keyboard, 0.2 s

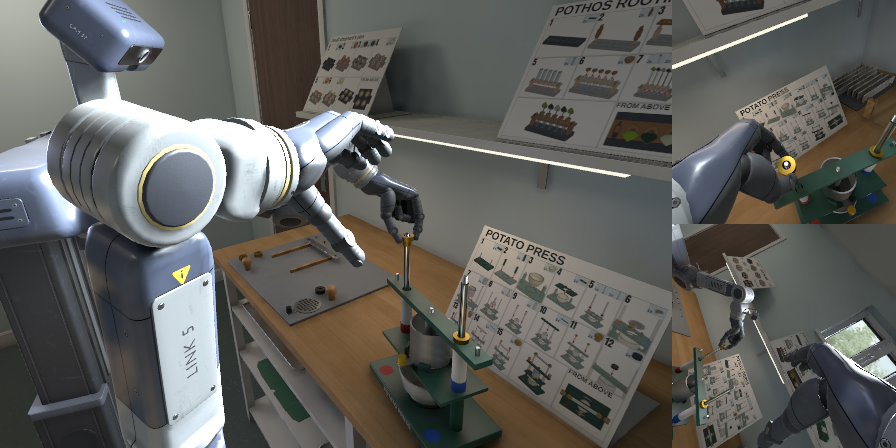R 15 136 400, 57 71 41, 13 -58 80, 96, tips 15 -12 123, 21 106 124, 4 106 125, -13 107 122, -28 104 102. L 123 336 774, 14 93 -35, -94 1 -33, 10, tips 15 -29 124, 16 -65 125, 7 -45 63, -10 -43 56, -22 -42 51. Base. Camera 675, -2 37 93, 100 6 0

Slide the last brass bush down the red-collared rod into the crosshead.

L> a1 f17 s1 i1 x10
